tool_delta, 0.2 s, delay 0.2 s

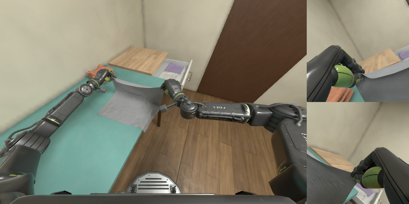R 56 387 459, -32 66 69, -14 -75 65, 0, tips 13 44 124, 22 48 125, 4 48 125, -12 47 122, -28 49 109. L -273 413 601, 33 66 67, -14 74 -66, 0, tips 14 -40 125, 22 -50 126, 5 -51 126, -13 -47 121, -27 -49 110. Base. Head 0 48. Camera 1366, 0 74 67, 100 0 0

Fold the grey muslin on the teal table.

R494500507499500500500t504517493i498489496m501494497r500501500l500501500 L500500509501499500500t504479492i498512495m500505497r500500500l500500500 B500500500
